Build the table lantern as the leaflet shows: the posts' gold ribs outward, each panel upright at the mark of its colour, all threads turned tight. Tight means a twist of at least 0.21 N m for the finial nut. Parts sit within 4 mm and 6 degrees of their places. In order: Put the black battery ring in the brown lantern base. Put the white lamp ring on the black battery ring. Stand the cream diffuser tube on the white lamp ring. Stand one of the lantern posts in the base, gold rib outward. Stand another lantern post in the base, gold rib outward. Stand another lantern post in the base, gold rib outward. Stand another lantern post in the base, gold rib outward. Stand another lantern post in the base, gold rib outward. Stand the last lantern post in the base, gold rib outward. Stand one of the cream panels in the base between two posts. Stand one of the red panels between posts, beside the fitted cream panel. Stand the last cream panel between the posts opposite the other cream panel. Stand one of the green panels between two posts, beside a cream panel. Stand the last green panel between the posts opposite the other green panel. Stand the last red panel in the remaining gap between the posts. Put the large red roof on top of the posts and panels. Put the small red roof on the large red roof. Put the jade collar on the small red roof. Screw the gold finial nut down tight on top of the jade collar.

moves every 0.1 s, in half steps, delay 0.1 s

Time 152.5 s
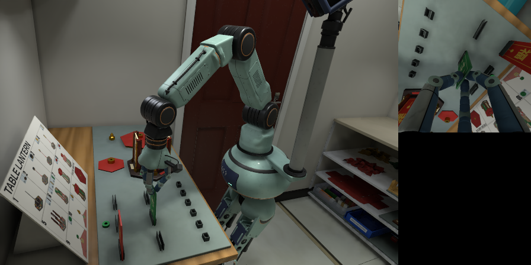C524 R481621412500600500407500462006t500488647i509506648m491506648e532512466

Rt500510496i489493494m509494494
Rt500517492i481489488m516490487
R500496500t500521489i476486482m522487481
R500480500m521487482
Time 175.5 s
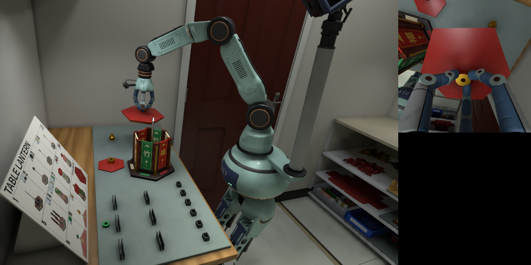C524 R448601538500600500485500599021t500480646i513507644m486515646e526504517

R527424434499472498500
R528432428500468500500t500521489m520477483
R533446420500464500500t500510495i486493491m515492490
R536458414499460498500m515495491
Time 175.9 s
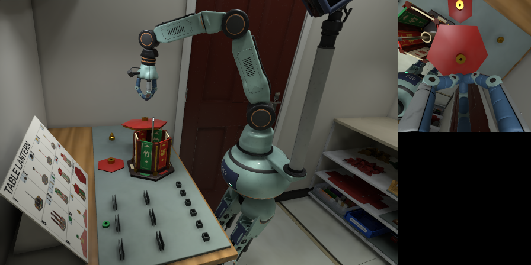C524 R454584523499600500463499593000t500491641i505502640m494501640e537497510

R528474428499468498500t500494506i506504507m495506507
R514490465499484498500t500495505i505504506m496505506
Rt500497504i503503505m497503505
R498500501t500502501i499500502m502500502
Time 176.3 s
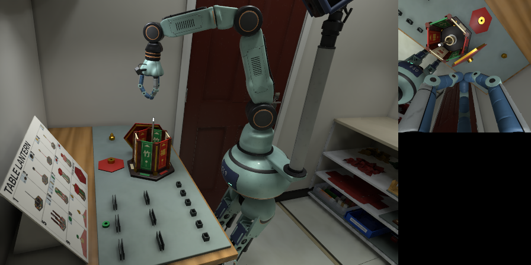C524 R460578509499600501443499582005t500487645i508504645m491505645e545494506

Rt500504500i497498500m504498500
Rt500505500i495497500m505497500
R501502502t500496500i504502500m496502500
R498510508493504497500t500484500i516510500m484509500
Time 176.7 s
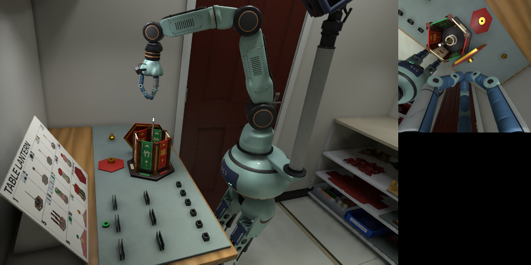C524 R460578509500600500443500582001t500490646i507504647m493504647e545494506

R496518519486506492500t500480500i519511499m482511499
R491530531477510486500
R491540539469514481500
R492544543465516482500
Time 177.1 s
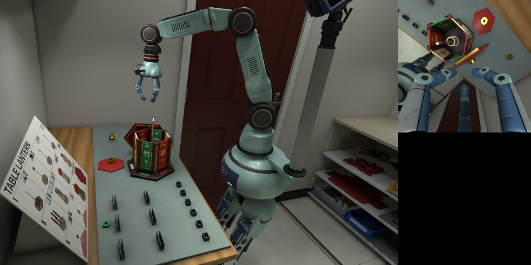C524 R460581512506599490447512584038t500472647i523513646m477513646e539496509

R490546544464518480500
R490548544464518480500
R492548543464516480500
R494548544464516480500
